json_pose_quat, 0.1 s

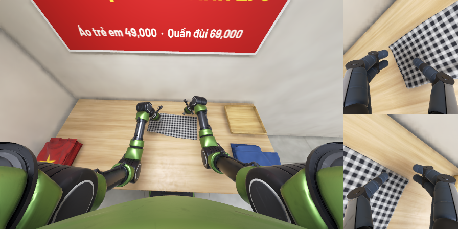R 659 -153 916, 51 -15 -85, 41 -82 39, 49, tips 0 -34 146, 12 33 147, -12 33 147. L 597 129 935, 55 7 -83, -55 -73 -42, 49, tips 0 34 146, 12 -33 147, -12 -33 147. Base. Head 0 57. Camera 104 0 1719, 54 0 -84, 0 -100 0
{"right": {"position": [0.659, -0.153, 0.916], "rotation": [0.148, 0.926, 0.258, 0.233], "gripper": 0.049, "thumb": [0.000, -0.034, 0.146], "index": [0.012, 0.033, 0.147], "middle": [-0.012, 0.033, 0.147]}, "left": {"position": [0.597, 0.129, 0.935], "rotation": [0.136, -0.894, 0.344, -0.255], "gripper": 0.049, "thumb": [0.000, 0.034, 0.146], "index": [0.012, -0.033, 0.147], "middle": [-0.012, -0.033, 0.147]}, "base": [0.000, 0.000, 0.000], "head": [0.000, 1.001]}

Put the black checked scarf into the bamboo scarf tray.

{"right": {"position": [0.666, -0.124, 0.918], "rotation": [0.109, 0.960, 0.176, 0.187], "gripper": 0.050}, "left": {"position": [0.582, 0.099, 0.934], "rotation": [0.097, -0.937, 0.265, -0.206], "gripper": 0.050}}
